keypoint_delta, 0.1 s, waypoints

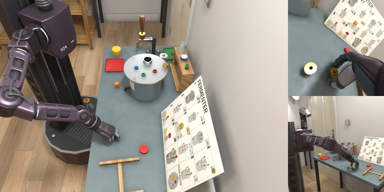R -150 956 563, 0 100 0, 99 0 -16, 40, tips 12 13 104, 20 66 105, 6 66 105, -8 34 55, -18 33 50. Base. Camera 1722, 1 76 65, 100 -1 0

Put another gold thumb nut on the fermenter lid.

R500500500510500499489500501t500506500i500495500m500495500r500500500l500500500 B500500500
